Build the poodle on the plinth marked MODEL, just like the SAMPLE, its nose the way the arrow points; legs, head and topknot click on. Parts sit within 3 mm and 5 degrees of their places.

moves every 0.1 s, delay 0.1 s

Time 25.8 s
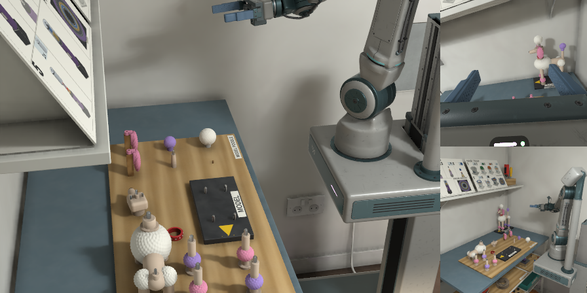C531 R499652665404506471473516595110e608602629

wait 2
Re495500495
Re491500492
Re491500491
Re491500492
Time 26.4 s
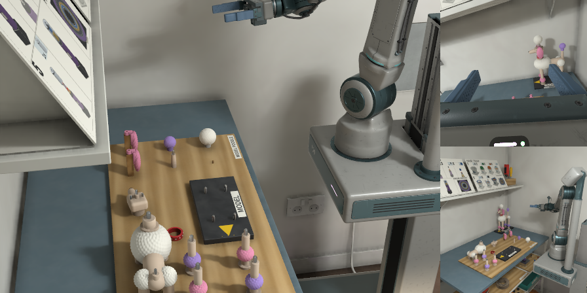C531 R499652665404506471473516595110e605602626

Re491500492
Re491500493
R500498500500500500460e492501492
R500488498501500499460e499503485
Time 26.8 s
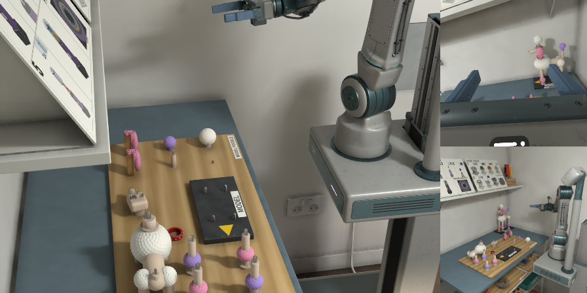C531 R499652665404506471473515595110e602602623

R499478494503499497460
R497479478506498496463
R495489463507498494500
R494505452509497493500e517513465
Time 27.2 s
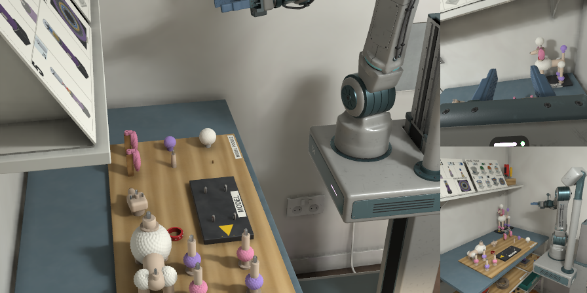C531 R498645659405513470472511595040e607605612

R494518449510496492500e514513469
R493525450511495491500e512512474
R494526450511495490500e509512474
R495527451511494490500e507512477
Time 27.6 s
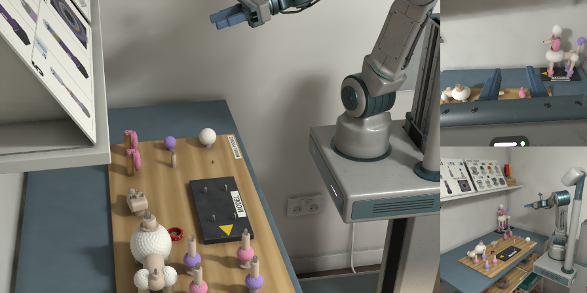C531 R496653637410529468467501594040e612611600

R495527451512493490500e507510482
R494525453511492490500e506508488
R495524454511492490500e503505492
R495523455511491490500e500503494
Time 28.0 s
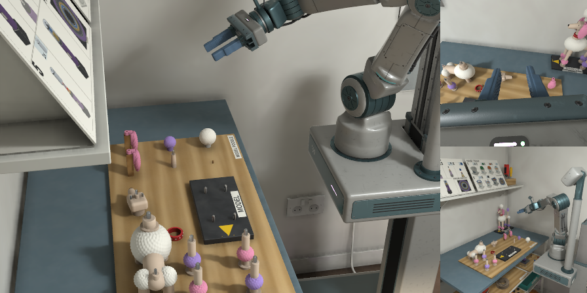C531 R493665614420549465455490589040e614614594

R496523455510490490500e497502495
R496523456509490490500e493501497
R496522456509490490500e490500497
R496522456509489490500e487499497
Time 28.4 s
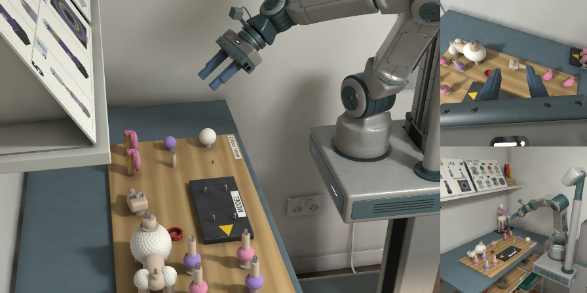C531 R492674598432563463443485581040e612615592

R497523456508489491500e483500495
R496523455507488491500e480501493
R496522454507488491500e477504490
R496523453506488490500e475508485
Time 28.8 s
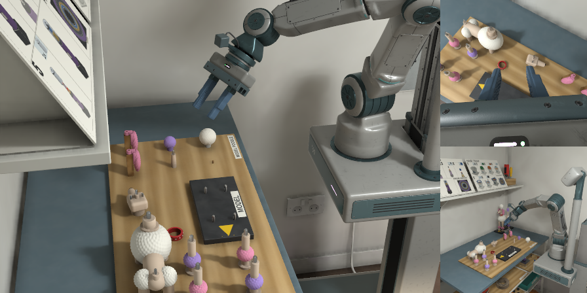C531 R491684579447576462428485568040e604616588

R497523452506487490500e474512481
R496524451505487491500e473515478
R495524450504488492500
R495524450503489492500
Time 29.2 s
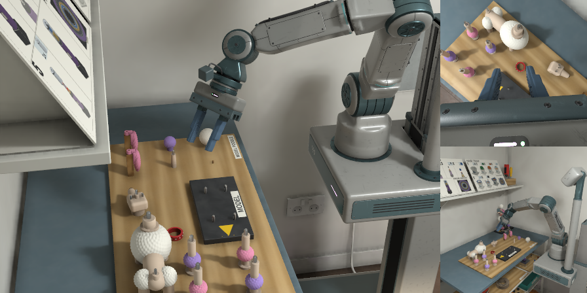C531 R489696555468586461414491551040e593622579

R496524451502489493500
R496528457501490494500
R496532465501492495500
R496532478501495497500
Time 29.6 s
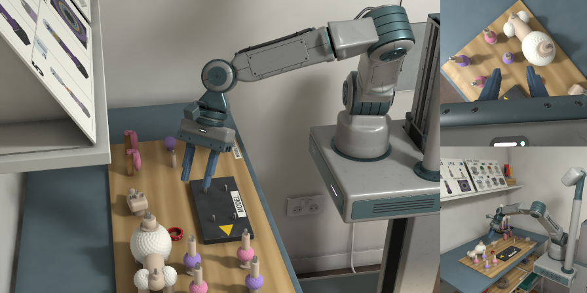C531 R487708537482590461408498538040e582632569

R498527488500497498500
R499515496
hold
hold
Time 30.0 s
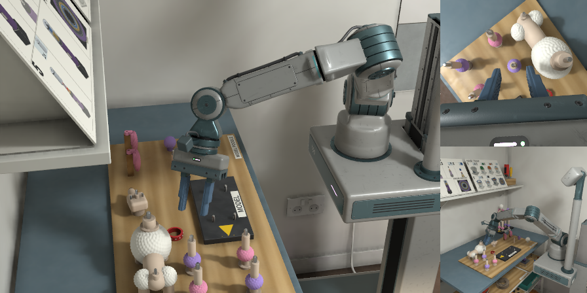C531 R487715534485591460407500536040e579636567

hold
R500500500
hold
R500505499
R500514498
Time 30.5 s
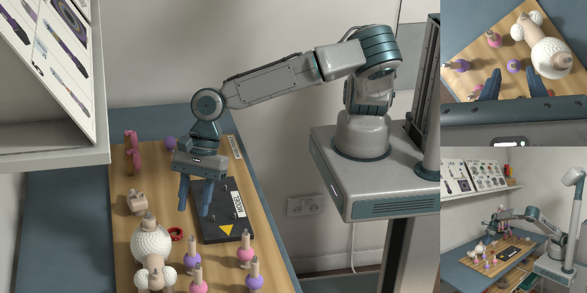C531 R487717533485590460407500536040e579636566

R499525496
R499533494
R499536493
R498535493
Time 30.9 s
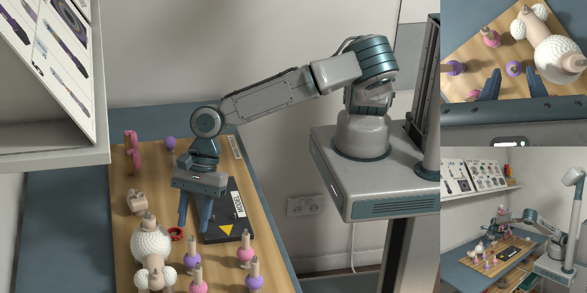C531 R486729531485591460407500536040e577642562

R497530494
R498523495
R499514497
R500506499
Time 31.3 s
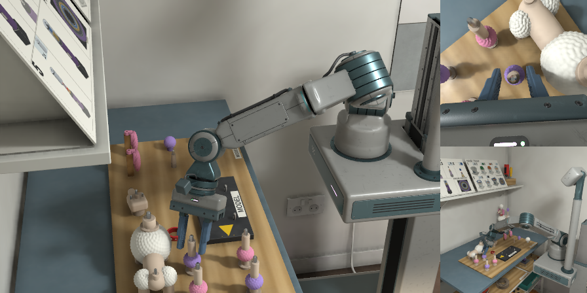C531 R486739529485591460407500536040e574648559

hold
hold
hold
R500500500500500500460
hold
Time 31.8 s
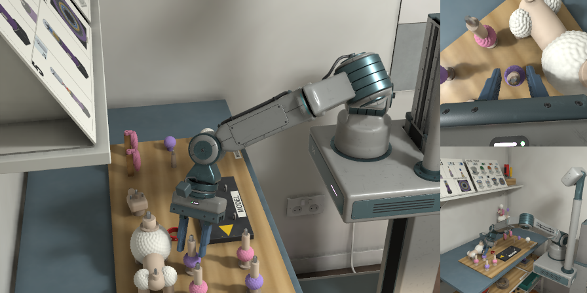C531 R486739529485590460407500536040e574648559

hold
hold
R500493501
R500480501
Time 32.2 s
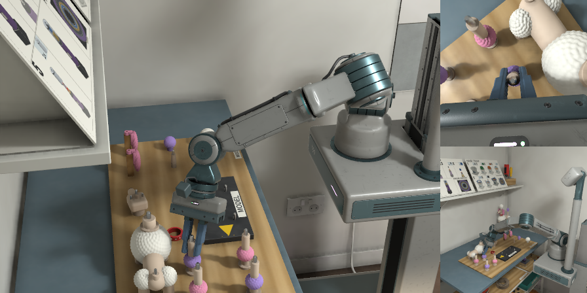C531 R486739529485591460407500536017e574648559

R500467505500501500500
R501460515501504500500
R502463529501507500500
R504474544501510500500
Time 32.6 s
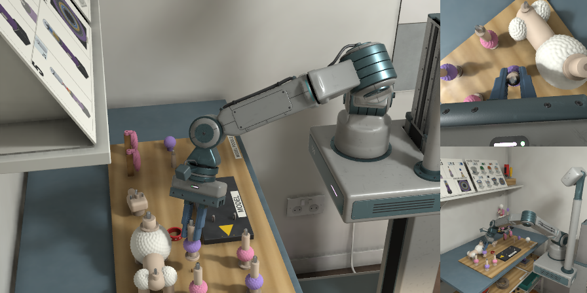C531 R486726533483591461408500539017e579640564

R504484553501512499500
R504488556501513499500e507479517
R504489556501513499500
R504490557501514500500
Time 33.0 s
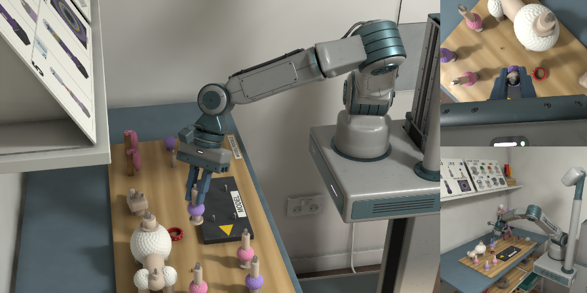C531 R487718555477591466416500555017e582631571

R504490557500514500500
R505489556500514500500
R504490557500513500500
R504494557500512501500
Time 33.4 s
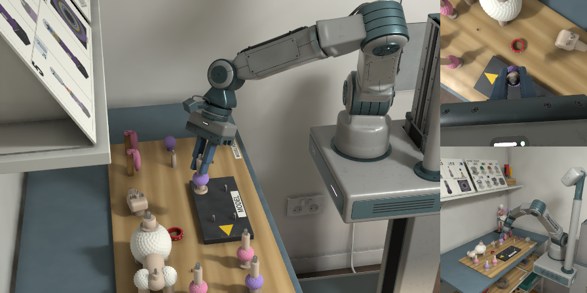C531 R489714579471591471429500570017e584624577

R503505551500511501500
R503521538500510500500
R502531523500507500500
R501529510500504500500
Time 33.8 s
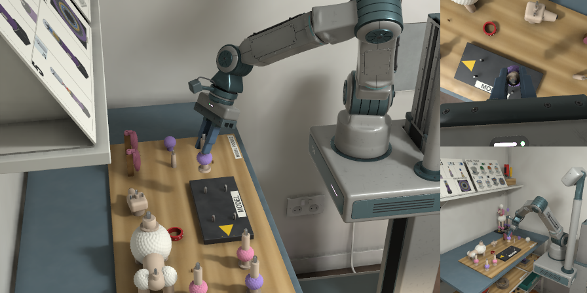C531 R490718598466591475441500580017e579623580

R500519503
R500509500
hold
hold
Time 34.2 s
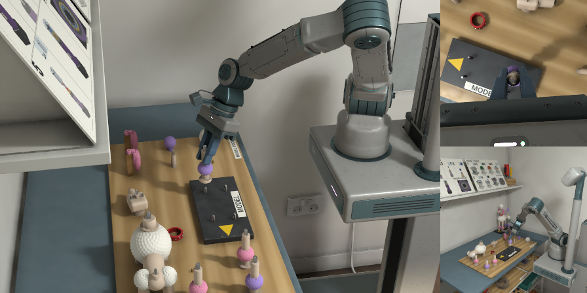C531 R490726599465591476442500582017e576625579

hold
R500507500
R500515500
R500517500
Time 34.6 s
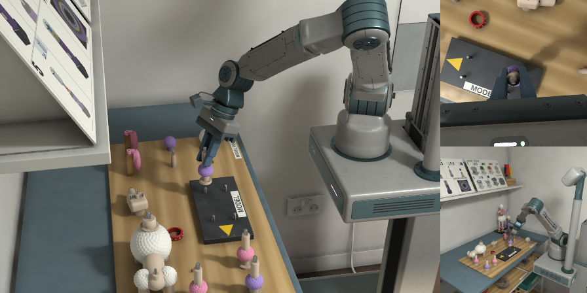C531 R490730599465591476442500582017e574626578

R500513500
R501511500
R500511500
R500511500
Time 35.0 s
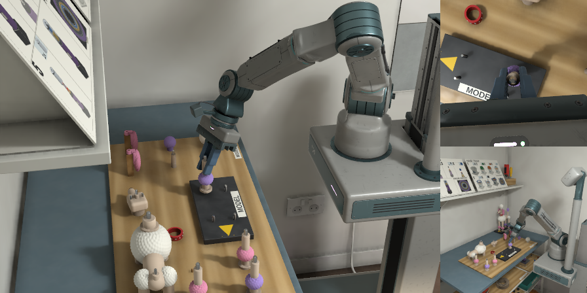C531 R490735599465591476442500582017e571629576

R500510500
R500509500
R500513500501500500500
hold
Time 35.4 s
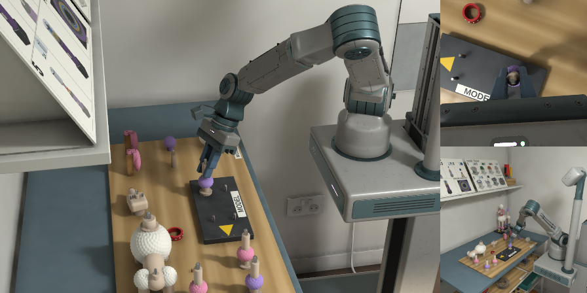C531 R490735599464590475442500582017e570629576

hold
hold
R500506500501500500500
R500501500
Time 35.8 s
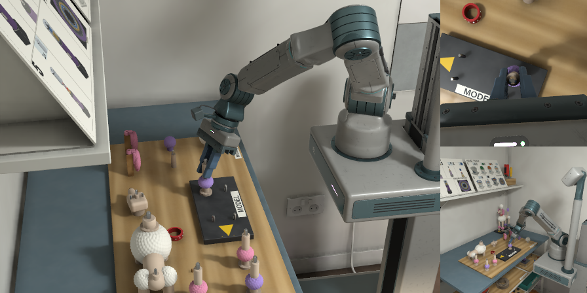C531 R490735599464590475442500582017e570629576

R500500500500500500500
R500499500500500500514
hold
hold
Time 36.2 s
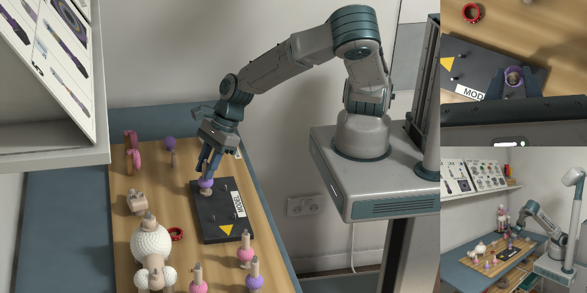C531 R490735599464590475442500582031e570629576

hold
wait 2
R503487502
R505473504500499500500
R508460506500497500500
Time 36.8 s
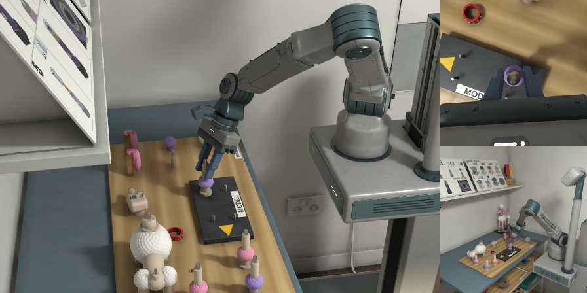C531 R491730600464590475442500581031e574626579

R510453506501494500509
R512449502502492499500
R513449497502491499500e534487511
R515455484501490499500e534494503
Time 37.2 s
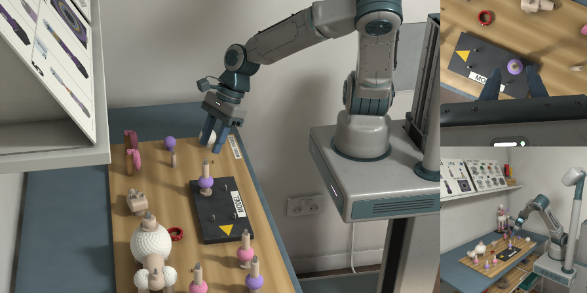C531 R495711601467591474435498576040e588617586

R517465469501488498500e533499498
R517481457501487498500e527504494
R515496449501487499500e520506491
R514507446501487499500e514507490
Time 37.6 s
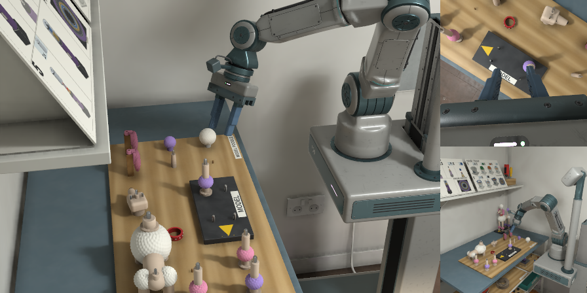C531 R502699588474592470423498564040e600618584

R514512446500486499500e509506491
R513514447500486499500
R512514448500486500500
R512514448499486500500
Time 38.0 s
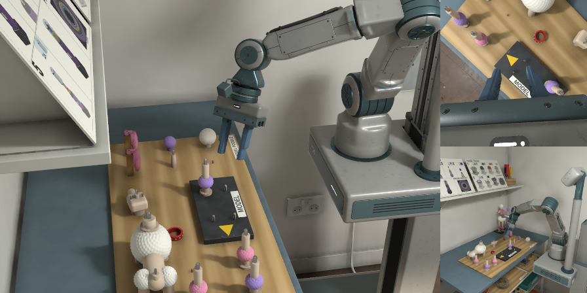C531 R508704565481592467412499547040e603621580

R513514447499487500500
R513514448499488500500
R513514447499488500500
R512514448499488500500
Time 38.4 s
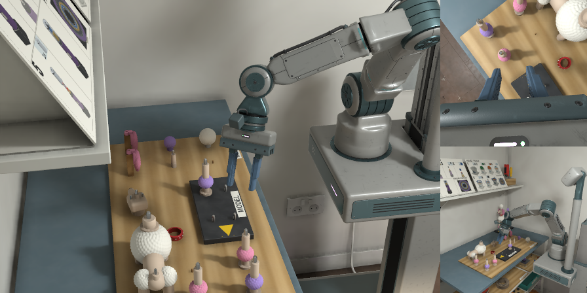C531 R514710543488592463405499530040e603626574

R512514448498490500500
R511516452498491500500
R509518458499493500500
R505521472499495500500
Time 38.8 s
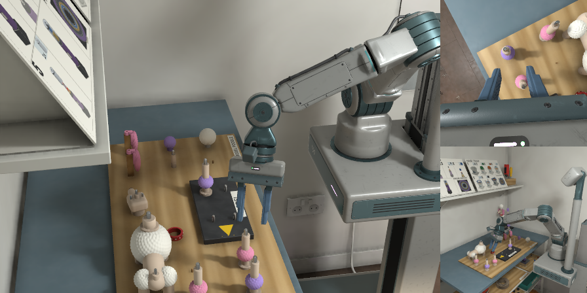C531 R519717522493592461401500515040e602633567

R502521485
R500513495
hold
hold
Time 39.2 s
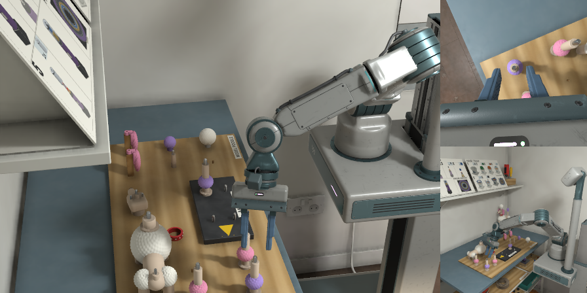C531 R520724515495591460401500512040e601637564

hold
hold
hold
R499510499500499500500
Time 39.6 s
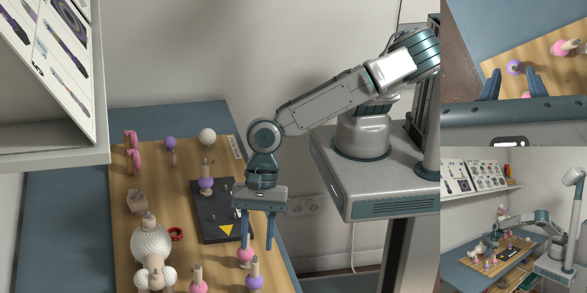C531 R520724516495591460401500512040e601637564

R498520497
R498528494
R499529493
R500525495
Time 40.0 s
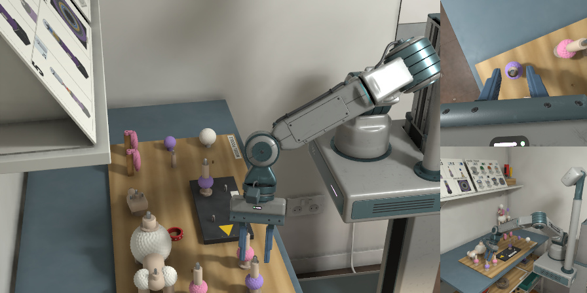C531 R520736513495591460401500511040e599642560

R499518497
R500509499
hold
hold
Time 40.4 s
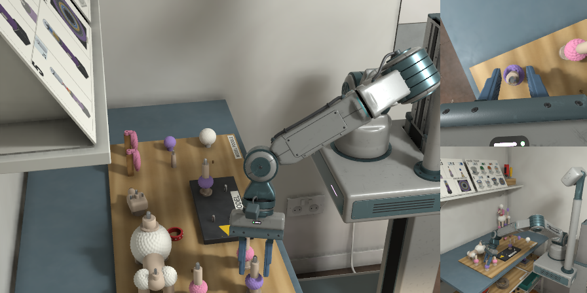C531 R520739513495591460401500512040e598645558

R500500500
R500500500499500500460
hold
hold
hold
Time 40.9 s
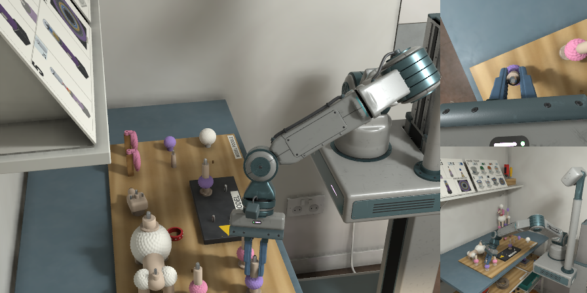C531 R520739513495591459401500512017e597645558

R500498500
R500486500
R500472500
R500459502501501500500
R499452506501503500500
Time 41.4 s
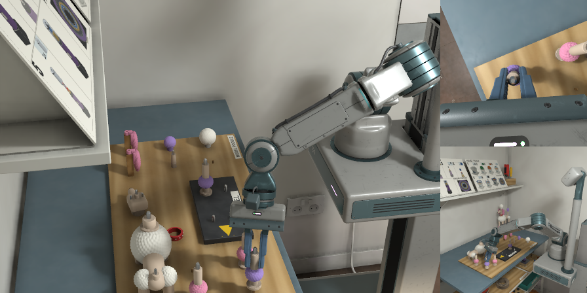C531 R519726513494591460401500513017e600640561

R498450514500505500500
R496453523500506500500
R494463535501506500500
R492475545501506500500
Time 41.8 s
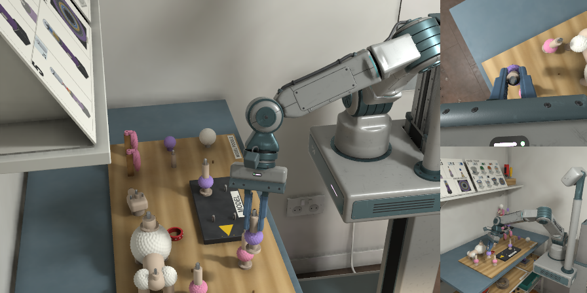C531 R518710522491591460402499520017e604631570

R491487551500507500500
R491495554500507500500
R491500554501508499500
R491502554501508499500
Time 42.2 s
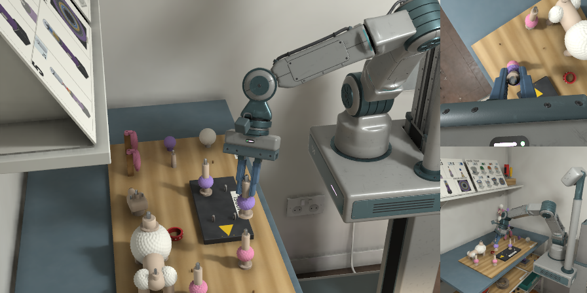C531 R514706544487591461405500530017e603623578

R490504555501508500500
R491504555500508500500
R491503554500508500500
R491503554500508500500
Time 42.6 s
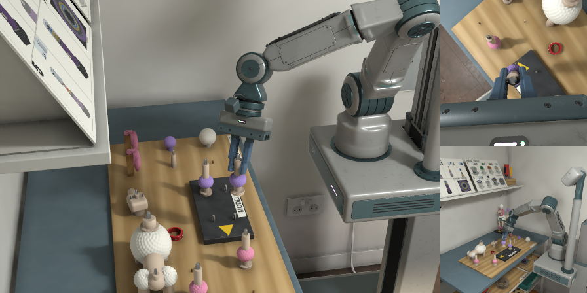C531 R510708567483591463409500541017e600618584

R491503555501507500500
R491504555501507500500
R491508553500507500500
R492515549500506501500e475495512
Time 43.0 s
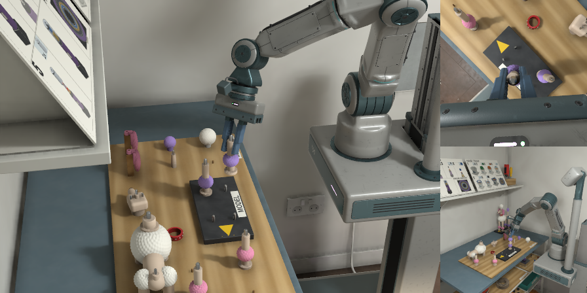C531 R505711593479591465414500551017e592614590

R494526537500505501500e472500506
R496533523500504500500
R498531511
R499524504500501500500
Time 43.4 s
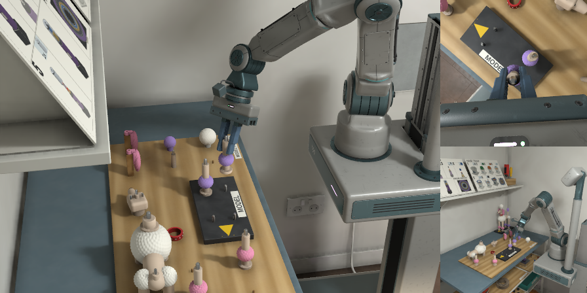C531 R503723601477591466417500555017e580615591

R500513501
hold
hold
hold
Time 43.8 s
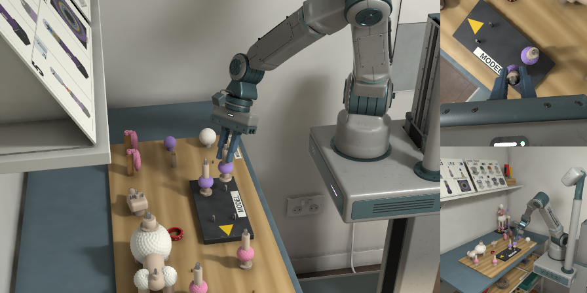C531 R503725602477591466417500556017e578616590

hold
R500507500
R501515499501500500500
R500517499
R500513500
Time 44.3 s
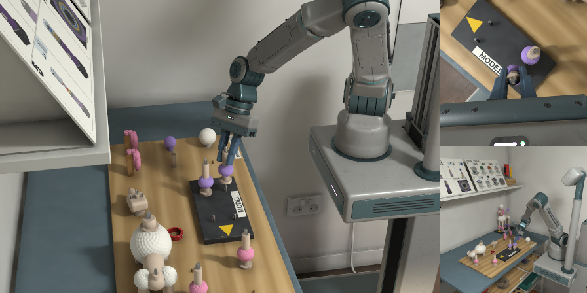C531 R503729601477591467417499556017e575618588

R500511501
R501511500
R500511500
R500509500
